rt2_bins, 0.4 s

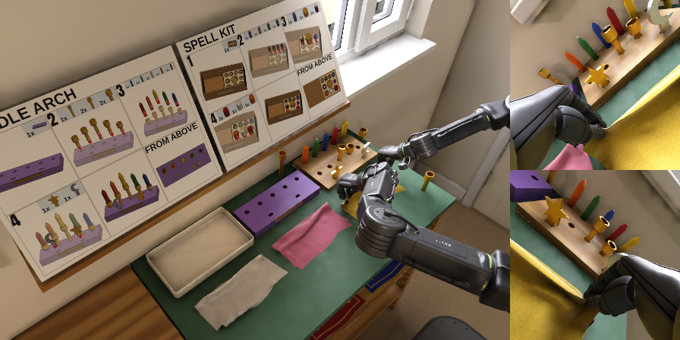R 601 -94 46, 4 0 -100, 100 -1 4, 0, tips 11 36 104, 19 41 105, 2 42 106, -10 39 102, -24 39 92. L 602 85 47, 4 0 -100, -100 0 -4, 0, tips 12 -34 105, 18 -42 106, 3 -40 106, -11 -38 102, -23 -40 92. Base. Camera 120 905 1091, 53 -45 -72, -65 -76 0

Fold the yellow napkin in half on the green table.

0 125 127 150 128 118 129 255 128 128 128 128 128 128 128 128 128 128 128 128 128 128 128 125 128 150 127 118 128 255 128 128 128 128 128 128 128 128 128 128 128 128 128 128 128 128 128 128
